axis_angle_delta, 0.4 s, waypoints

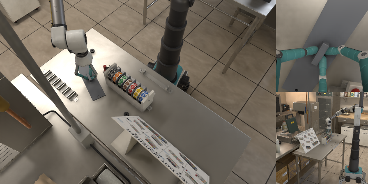R 496 -307 17, 0 0 -100, -79 61 0, 12, tips 0 -15 199, 9 7 198, -8 7 199. Base. Camera 964 184 998, -44 -19 -88, -42 91 1

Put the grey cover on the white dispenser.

position: 0.0 0.1 5.1; gripper: 0.0; thumb: 0.0 1.1 -0.4; index: -0.3 -0.8 -0.3; middle: 0.4 -1.0 -0.3
base: 0.0 0.0 0.0
